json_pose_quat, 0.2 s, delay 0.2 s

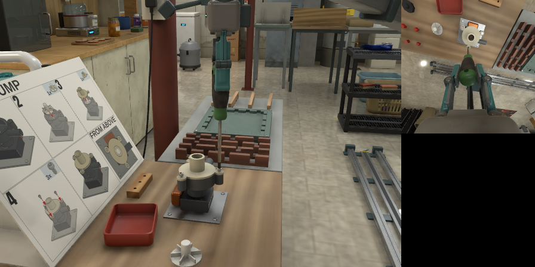R 783 383 264, 0 0 -100, 29 -96 0, 32. Base. Camera 678 1035 407, 20 -92 -35, -98 -21 0
{"arm": {"position": [0.783, 0.383, 0.264], "rotation": [0.000, 0.990, 0.144, -0.001], "gripper": 0.032}, "base": [0.000, 0.000, 0.000]}

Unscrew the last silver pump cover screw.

{"arm": {"position": [0.784, 0.383, 0.270], "rotation": [0.000, 0.972, -0.237, 0.000], "gripper": 0.000}}
